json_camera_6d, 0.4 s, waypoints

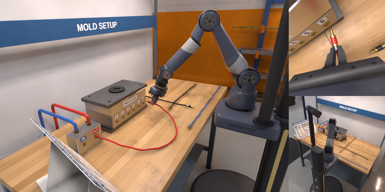R 58 42 1215, -28 79 54, 73 -19 66, 10. Base. Camera 588, -3 -92 -39
{"arm": {"position": [0.058, 0.042, 1.215], "rotation": [-0.628, -0.577, 0.522, 0.725, -0.190, 0.662], "gripper": 0.010}, "base": [0.000, 0.000, 0.000]}

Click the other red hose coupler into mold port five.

{"arm": {"position": [0.022, 0.067, 1.184], "rotation": [-0.770, -0.537, 0.345, 0.565, -0.324, 0.759], "gripper": 0.000}, "base": [0.000, 0.000, 0.000]}
